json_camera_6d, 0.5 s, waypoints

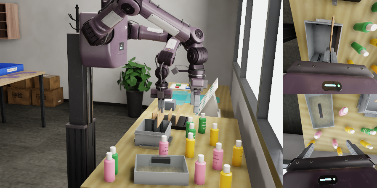R 219 49 1269, -2 97 23, 5 -23 97, 110. L 106 89 1648, -1 97 23, 97 7 -23, 2. Base. Camera 624, 2 -97 -23
{"right": {"position": [0.219, 0.049, 1.269], "rotation": [-0.998, -0.030, 0.049, 0.054, -0.227, 0.972], "gripper": 0.110}, "left": {"position": [0.106, 0.089, 1.648], "rotation": [0.236, -0.216, 0.947, 0.972, 0.068, -0.227], "gripper": 0.002}, "base": [0.000, 0.000, 0.000]}

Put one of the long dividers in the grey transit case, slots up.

{"right": {"position": [0.219, 0.049, 1.269], "rotation": [-0.998, -0.030, 0.049, 0.054, -0.226, 0.973], "gripper": 0.110}, "left": {"position": [0.094, 0.098, 1.631], "rotation": [0.236, -0.214, 0.948, 0.972, 0.067, -0.227], "gripper": 0.000}, "base": [0.000, 0.000, 0.000]}
